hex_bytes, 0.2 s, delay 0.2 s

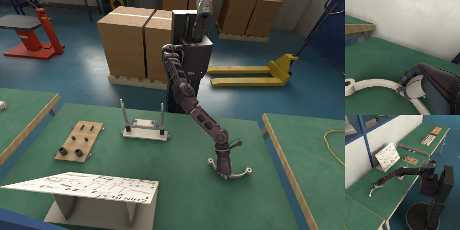R 315 723 296, 40 91 -9, -21 0 -98, 0, tips 13 35 104, 19 48 105, 3 48 106, -8 34 55, -18 33 50. Base. Camera 741, 4 73 68, 100 -6 0

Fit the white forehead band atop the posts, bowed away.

8577FE72F800800800FFF800800800800800800800800800800800800800800800800800800
